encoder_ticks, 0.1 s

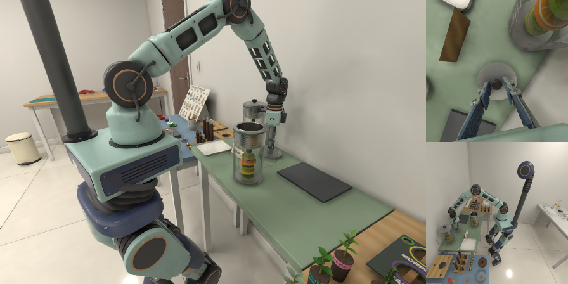R joints 17 54 5 86 -6 40 60, 581 -130 816, 1 0 -100, 94 35 1, 35. Torso joints 378. Base. Camera -177 -501 1205, 65 64 -40, 69 -72 -3
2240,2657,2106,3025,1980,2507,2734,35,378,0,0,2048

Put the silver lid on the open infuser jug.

2239,2657,2106,3026,1980,2507,2734,18,378,0,0,2048
